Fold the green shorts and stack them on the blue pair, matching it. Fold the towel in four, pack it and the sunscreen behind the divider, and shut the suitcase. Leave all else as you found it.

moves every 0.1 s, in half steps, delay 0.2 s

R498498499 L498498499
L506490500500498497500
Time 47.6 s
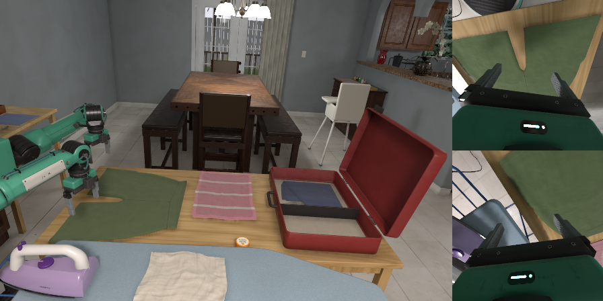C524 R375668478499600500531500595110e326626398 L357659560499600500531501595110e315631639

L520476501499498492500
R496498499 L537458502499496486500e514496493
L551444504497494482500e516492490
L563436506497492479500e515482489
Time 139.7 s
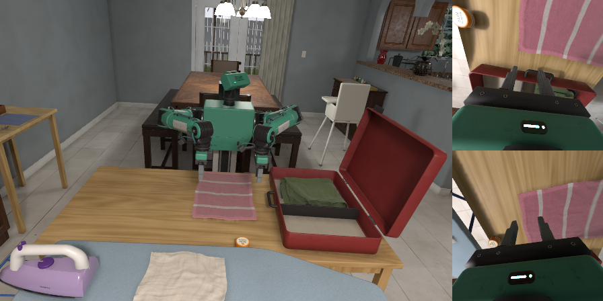C524 R480662533499600500499500600044e428621610 L543662533500600500499500600044e588610616

hold
hold
R500522500 L500522500
R496546499 L497544497
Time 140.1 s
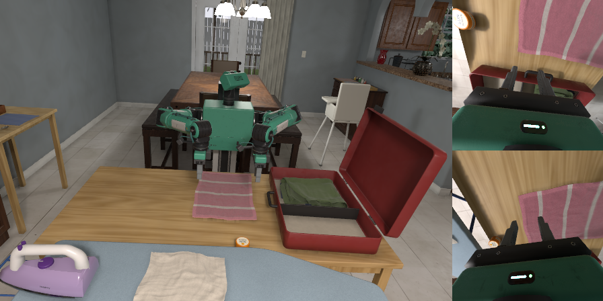C524 R479662533500600500499500600044e427621611 L542662534500600500500500600044e588610616

R494566498 L495566493
R494576495 L495576491
R495582496e496540492 L495582493e490542484
R496582499e498538493 L495580496e490540484
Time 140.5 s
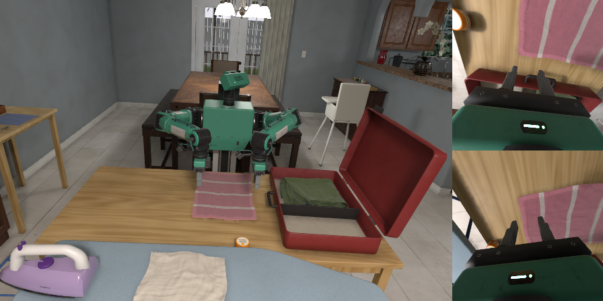C524 R478673532500600500499500600044e426626610 L542673532500600500500500600044e589614614

R497578500e499542492 L497578497e492544485
R496580499e502546491 L497580497e490548484
R496582499e504546493 L498582499e490550484
R497580500e505544494 L498578499e490548487
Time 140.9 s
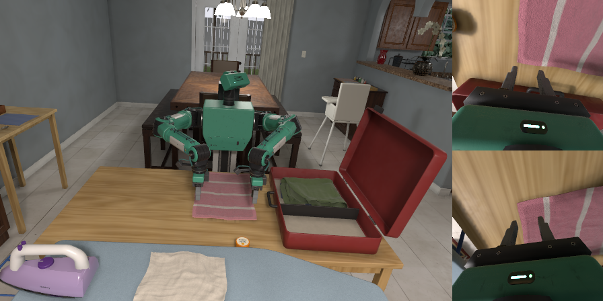C524 R477691531500600500499500600044e423634608 L541690530500600500499500600044e588622611

R499568502 L497568500e489546488
R499554502 L497554503e489536491
R499530502 L499530504502500501500e488522495
Le490512497
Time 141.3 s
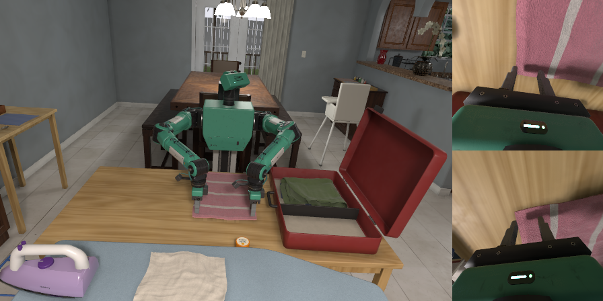C524 R477707530500600500499500600044e423642607 L540707530500600500499500600044e587631609

hold
L500498503
R500498503
hold
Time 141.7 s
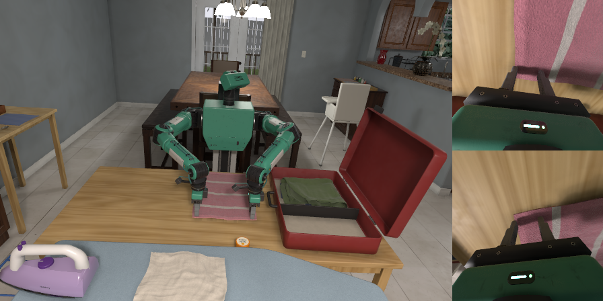C524 R477709530500600500499500600044e423644607 L540709530500600500499500600044e587633608

hold
L499498502
hold
hold
hold
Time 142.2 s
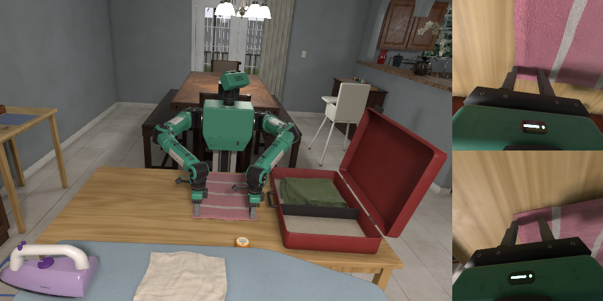C524 R477710530500600500499500600044e423644607 L540709530500600501499499600044e586633608

hold
R500500503 L500502503
R500504503 L500504503
R500506503 L500506503
R500504503 L500506503
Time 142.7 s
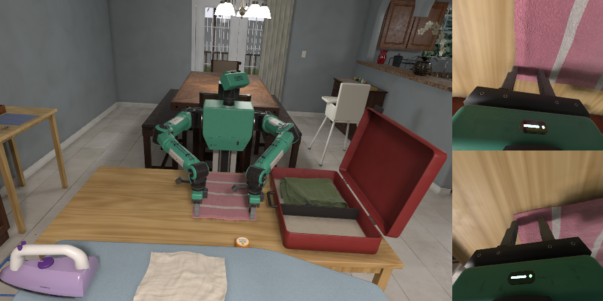C524 R477710530500600500499500600044e423644607 L540710530500600501499499600044e586633608

R500504503 L500506503
R500506500
R500506500
R500506503500500500492 L502506504500500500492
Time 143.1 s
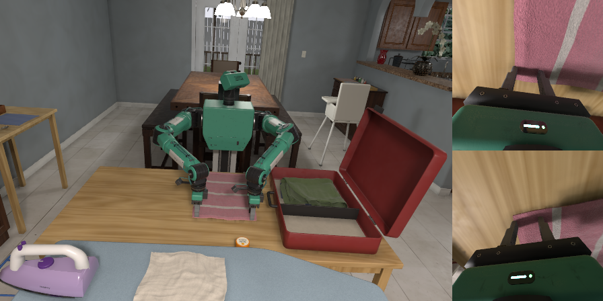C524 R477711531500600500499500600044e423645607 L540711530500600500499500600044e586634608

hold
R500504506500500500490 L502506507500500500494
R499504507 L501506508
R499504510500500500490 L501506508500500500495
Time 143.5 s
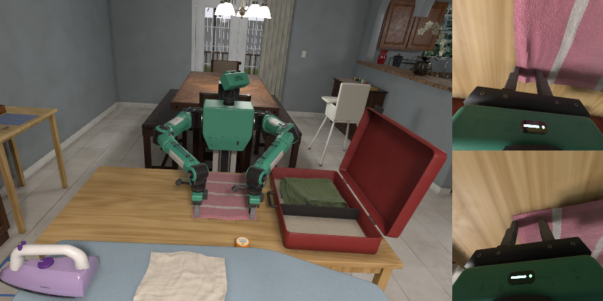C524 R477712531500600500499500600044e423645607 L540711530500600500499500600032e587634608

R501506508500500500490 L501506508
R499506507500500500490 L501506508500500500494
R499504507 L501506511
R501504508500500500494 L502506510501500498495
